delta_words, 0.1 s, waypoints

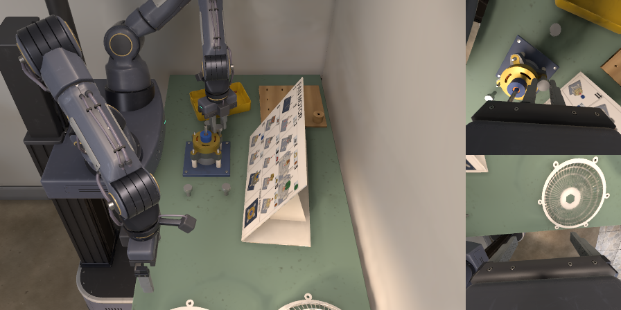R -171 830 485, 0 100 0, 0 0 -100, 110. L -49 972 1044, 0 100 0, 85 0 53, 24. Base. Camera 1086, 0 73 69, 100 0 0

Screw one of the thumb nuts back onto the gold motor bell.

R right 0 tipaway 0 L right 0 tipaway 0 open 11 B500500500
